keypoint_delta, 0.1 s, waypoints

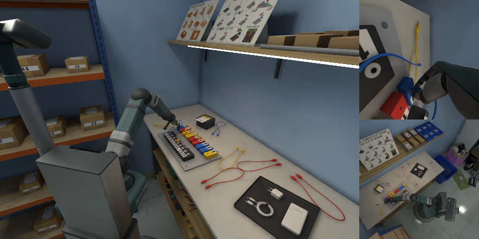R -25 679 1260, 65 72 26, -40 3 92, 1, tips 17 37 124, 16 59 125, 6 45 63. Base. Camera 742, -1 45 89, 100 3 0

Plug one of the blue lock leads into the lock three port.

R500502499500502500500502500t499513495i503483494m500500501 B501500500
